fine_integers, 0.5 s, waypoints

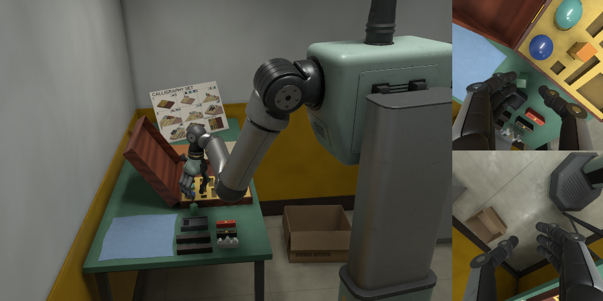R 470 -246 158, 0 0 -100, -77 64 0, 30, tips 0 -25 145, 23 23 147, 0 23 146, -23 23 146. L 498 418 92, -5 10 -99, 43 -90 -11, 37, tips 0 28 145, 23 -27 146, 0 -27 147, -23 -26 147. Base. Camera -769 545 858, 89 -18 -42, -22 -98 -4
46985,-24619,15772,13261,-28477,-66,3033,0,-2495,14500,2303,2274,14672,0,2309,14647,-2303,2268,14646,49795,41797,9250,-29598,-6655,339,3700,0,2801,14504,2303,-2676,14644,0,-2669,14712,-2303,-2618,14688,0,0,0

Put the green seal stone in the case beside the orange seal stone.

46994,-24618,15765,13260,-28476,-63,3014,0,-2474,14500,2303,2322,14620,0,2299,14652,-2303,2199,14573,48198,42856,7893,-29287,-7919,503,3734,0,2832,14507,2303,-2634,14721,0,-2681,14706,-2303,-2636,14714,-1,1,1
